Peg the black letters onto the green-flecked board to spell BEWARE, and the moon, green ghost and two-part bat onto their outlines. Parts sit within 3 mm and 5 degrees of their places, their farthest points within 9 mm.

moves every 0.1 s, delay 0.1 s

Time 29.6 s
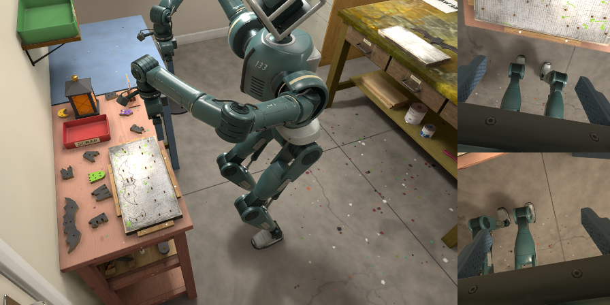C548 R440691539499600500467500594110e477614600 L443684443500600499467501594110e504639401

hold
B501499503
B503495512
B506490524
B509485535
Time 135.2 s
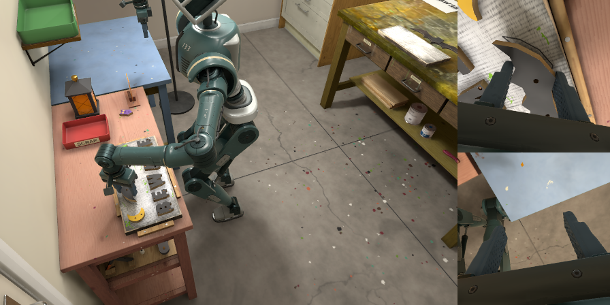C548 R399703631500600500480500598071e462630668 L410747423507600506404505526049e480680415

L500514499
L500516499
L501521500
L501526500
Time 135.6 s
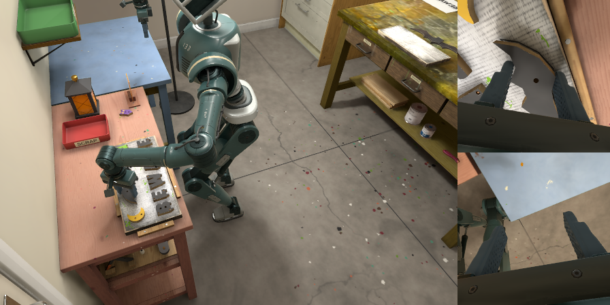C548 R399703632499600500480500598071e462630668 L410749423506600506404504527049e480681415

L501527500
L498503498501500500500
L498498499501501500500
hold
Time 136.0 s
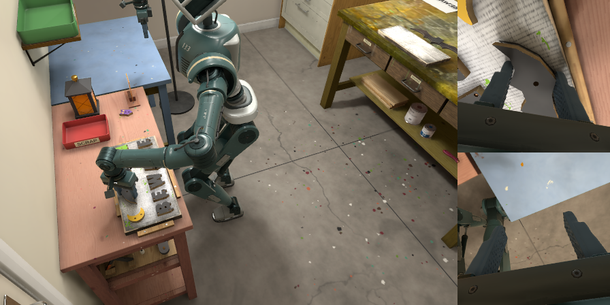C548 R399704631500600500480500598071e462630668 L410750422507600506403505526049e480681415

hold
hold
L498499501500501501511
hold
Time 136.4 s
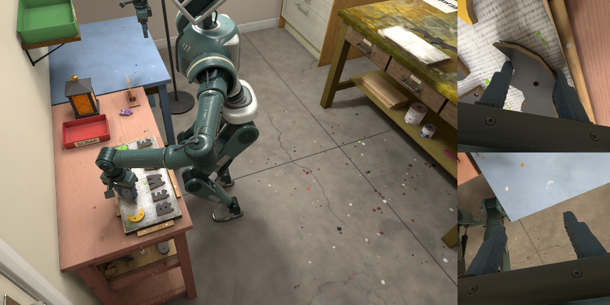C548 R399703631500600500480500598071e462630668 L410750422507600506404505526049e480681415

L499499500
hold
hold
L500494500
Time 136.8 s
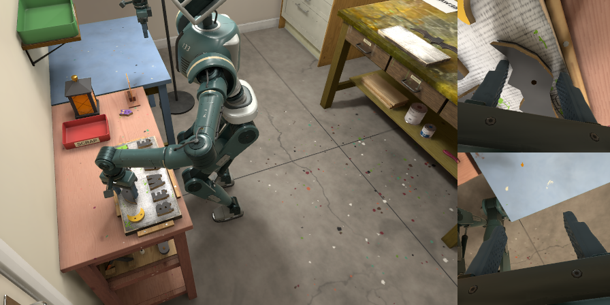C548 R399703631500600500480500598071e462630668 L410750423506600506404504526060e480681415

L500485500
L500480503501505501500
L499480507500511501464
L497486512500519502500
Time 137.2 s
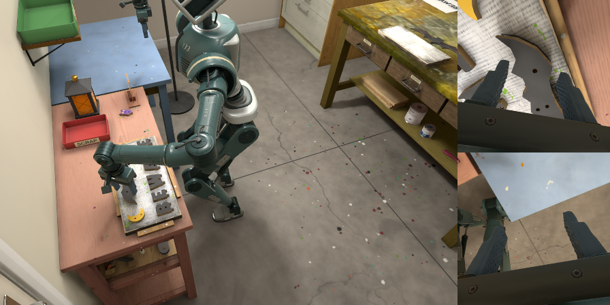C548 R399703631500600500480500598071e462630668 L410743423506600506405503531060e481680415

L496495517500527503500
L496500519499531503500
L496501519499532503500
L495501519499532503500
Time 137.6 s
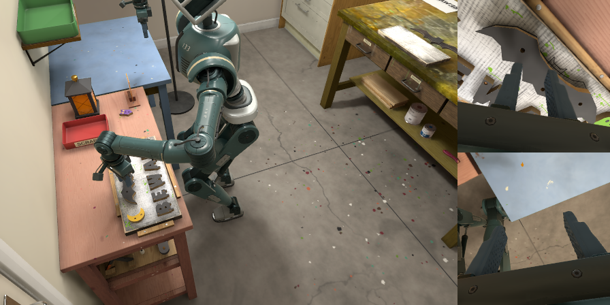C548 R399703631500600500480500598071e462630668 L408741430504600504421501562029e480680415

L496501519499531502500
L497501516499526501500
L498501511499518501500
L498501506500510501500
